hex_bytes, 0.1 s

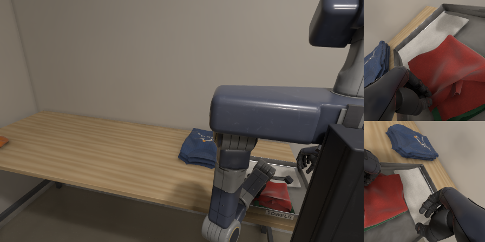R 573 566 818, 0 100 0, -40 0 92, 19, tips 15 30 124, 21 64 125, 4 64 125, -13 64 122, -28 65 109. L 376 700 798, 0 100 1, -27 1 -96, 0, tips 16 -38 125, 22 -51 126, 4 -46 125, -12 -47 122, -27 -49 110. Base. Camera 734, 1 40 92, 100 -4 0

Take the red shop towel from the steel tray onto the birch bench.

800800800800800800CE38008008008008008008008008008008008008008008008007FC804800800800FFE800800800800800800800800800800800800800800800800800800
